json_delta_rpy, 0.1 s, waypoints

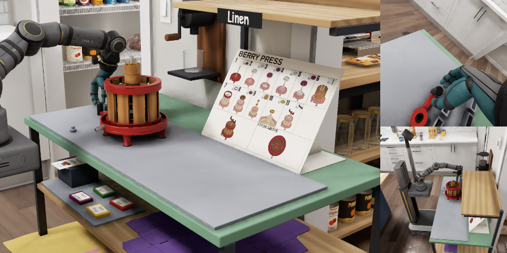R 523 197 61, -15 -33 -93, -7 94 -32, 36, tips 13 15 104, 18 64 105, 4 63 105. Base. Camera -357 -1504 558, 57 76 -30, 80 -60 0

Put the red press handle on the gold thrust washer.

{"arm": {"position": {"x": -0.1, "y": -0.7, "z": -18.5}, "grip": 0.37, "thumb": {"thumb_x": 0.0, "thumb_y": 4.0, "thumb_z": 0.0}, "index": {"index_x": 0.0, "index_y": -3.0, "index_z": 0.0}, "middle": {"middle_x": 0.0, "middle_y": -4.0, "middle_z": 0.0}}, "base": {"forward": 0.0, "left": 0.7, "turn_left": 0.0}}
